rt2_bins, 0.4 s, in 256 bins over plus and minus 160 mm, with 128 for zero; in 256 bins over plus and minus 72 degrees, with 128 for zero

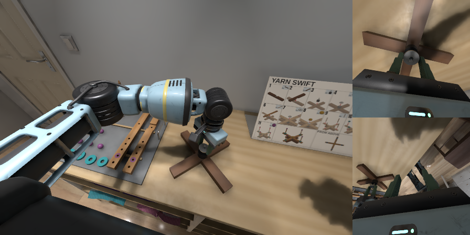R 390 -393 229, -22 24 -94, -72 -70 -1, 56. L 481 -26 86, 0 0 -100, 72 70 0, 41. Base. Head 14 43. Camera 197 20 489, 71 17 -68, 24 -97 0

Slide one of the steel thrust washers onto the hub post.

0 128 128 128 128 128 128 125 128 128 111 128 128 128 183 128 128 128 128 128
